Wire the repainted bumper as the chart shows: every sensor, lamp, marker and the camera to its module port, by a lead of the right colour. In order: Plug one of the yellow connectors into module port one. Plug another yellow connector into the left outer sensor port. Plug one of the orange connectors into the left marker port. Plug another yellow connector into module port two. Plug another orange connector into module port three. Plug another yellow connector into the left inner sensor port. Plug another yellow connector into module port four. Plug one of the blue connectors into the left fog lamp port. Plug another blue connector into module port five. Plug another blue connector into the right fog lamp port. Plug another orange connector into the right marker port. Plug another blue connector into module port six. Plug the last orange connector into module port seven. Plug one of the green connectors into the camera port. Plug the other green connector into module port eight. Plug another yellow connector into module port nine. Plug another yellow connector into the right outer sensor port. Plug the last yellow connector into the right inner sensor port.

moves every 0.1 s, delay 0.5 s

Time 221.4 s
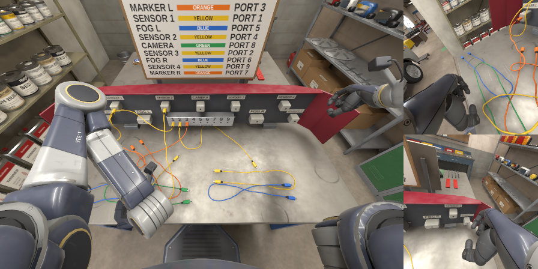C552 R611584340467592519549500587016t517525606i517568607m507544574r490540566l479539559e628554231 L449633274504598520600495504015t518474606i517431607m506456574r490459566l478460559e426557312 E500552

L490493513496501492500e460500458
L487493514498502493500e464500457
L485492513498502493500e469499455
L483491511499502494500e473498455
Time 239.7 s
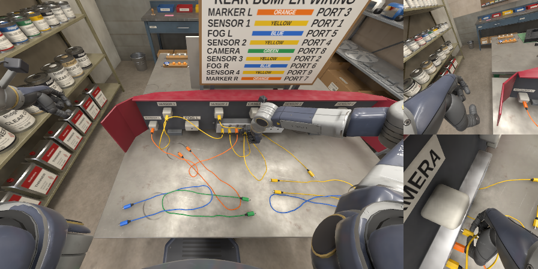C552 R554642358446577535582557501003t516534606i518557609m507545563r490544555l477542551e609552292 L390584338533593519551500414015t518474606i517431607m506456574r490459566l478460559e379584243 E500552

R499497510
R499496509
R500497506
R501498502
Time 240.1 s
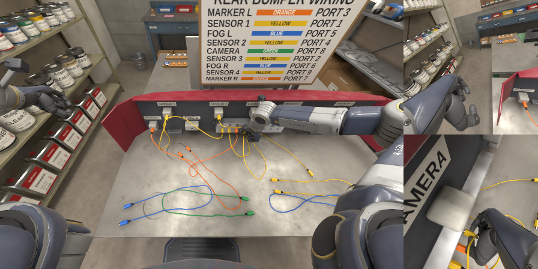C552 R554642360446577535582557500002t514535606i518558609m507545563r490543556l477542551e608553294 L390584338532593519551500414015t518474606i517431607m506456574r490459566l478460559e379584244 E500552

R501499497
R501499496
R501499499
R500499501
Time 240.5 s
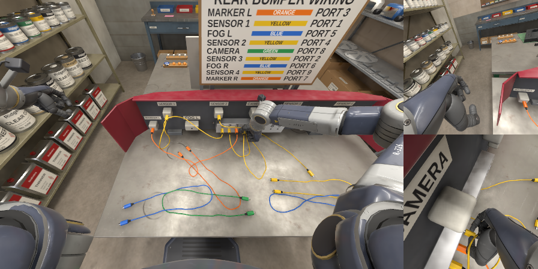C552 R554642361446577535582557500002t514535606i518558609m507545563r490543556l477542551e607553294 L390584338532593519551500414015t518474606i517431607m506456574r490459566l478460559e379584244 E500552

hold
hold
R501499501
hold
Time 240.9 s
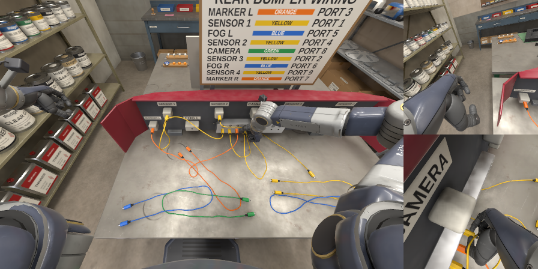C552 R554642359446576536582557501002t515534606i518557609m507545563r490543556l477542551e609552292 L390584338533593519551500414015t518474606i517431607m506456574r490459566l478460559e379583242 E500552

Rl501499500
R501499500t504515492i503486490m500499503r500499502l501499501
R501499499t503502498i501499496m500498507r500498506l501498503
Rt502494500i499509499m500499507r500499506l501497506
R501499499t502491501i498511499m499500506r500498505l501498507
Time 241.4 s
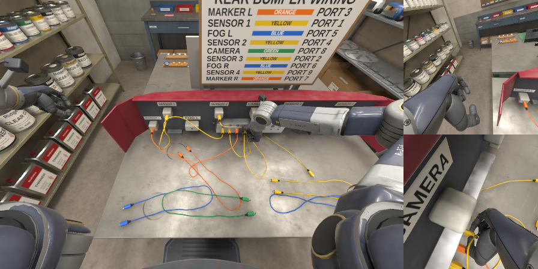C552 R554642360446576535582557501002t515534606i518557609m507545563r490543556l477542551e608552293 L390584338533593519551500414015t518474606i517431607m506456574r490459566l478460559e379584243 E500552

Rt501491502i498510500m499500505r500498504
Rt500496500i499504500m500500504r500499503
hold
Ri500499500r500501501
R501499498r500501501
